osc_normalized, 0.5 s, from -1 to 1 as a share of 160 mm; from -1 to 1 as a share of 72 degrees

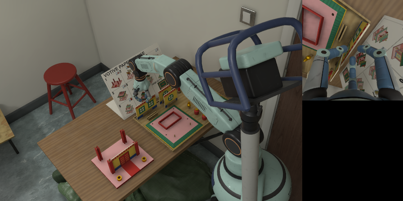R 548 -356 120, -4 2 -100, 86 -50 -4, 30, tips 0 -24 146, 19 11 147, -19 11 147. Base. Camera -25 842 1376, 29 -66 -69, -94 -32 -10

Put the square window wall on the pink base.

[0.000, -0.002, -0.106, -0.006, -0.005, -0.001, 0.82, 0.000, 0.040, 0.004, -0.040, -0.021, 0.001, 0.041, -0.025, 0.001, 0.000, 0.000, 0.000]
